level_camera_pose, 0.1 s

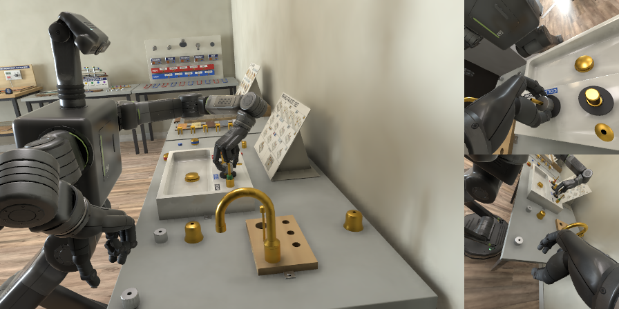R -228 340 452, 0 100 1, 30 -1 95, 42, tips 15 18 124, 24 76 125, 6 76 125, -10 40 66, -22 39 60. L -40 408 1050, 0 100 0, 87 0 48, 30, tips 16 -24 125, 24 -69 125, 6 -68 125, -9 -41 57, -22 -41 52. Base. Camera 519, -2 33 94, 100 6 0
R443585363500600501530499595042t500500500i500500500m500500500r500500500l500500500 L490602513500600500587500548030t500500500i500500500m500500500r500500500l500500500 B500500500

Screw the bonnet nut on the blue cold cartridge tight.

Ri500499500 L490602512500600500579500562032t500501500i500498500m500498500l500500501
